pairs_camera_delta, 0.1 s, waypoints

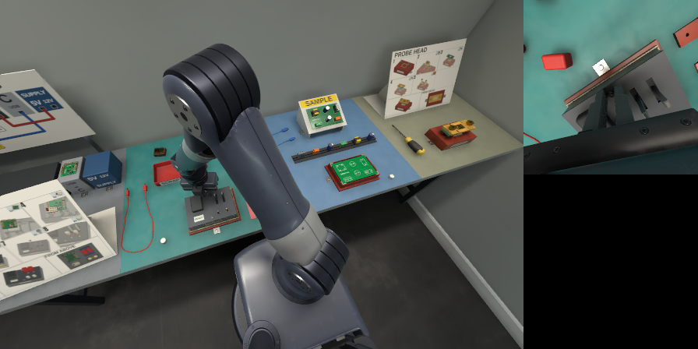R -203 69 758, 0 48 88, 100 0 1, 14. Base. Head -17 57. Camera 732, 0 -55 -84

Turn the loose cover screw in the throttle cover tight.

position x=+1 y=+0 z=+0 rotation rx=+2.1 ry=-8.1 rz=-12.4 grip=+1 | base forward=+0 left=+0 turn_left=+0.0
